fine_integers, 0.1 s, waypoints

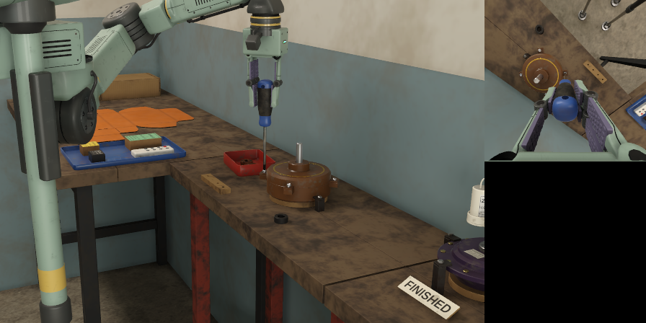R 627 -156 1019, 2 1 -100, -36 93 0, 31. Base. Camera -400 -1068 1282, 69 66 -28, 69 -72 0
62710,-15645,101897,-5755,30711,64,3067,0,0,0

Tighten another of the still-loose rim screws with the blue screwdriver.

62712,-15504,101697,8241,30124,-67,2166,14,-7,0
